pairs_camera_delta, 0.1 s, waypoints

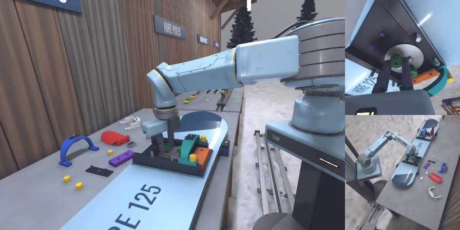R -9 89 537, 8 95 30, 80 -24 55, 24. Base. Camera 325, -7 -95 -30

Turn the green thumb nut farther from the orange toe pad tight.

position x=-4 y=+2 z=+2 rotation rx=+0.5 ry=-0.1 rz=+0.7 grip=+7 | base forward=+0 left=+0 turn_left=+0.0
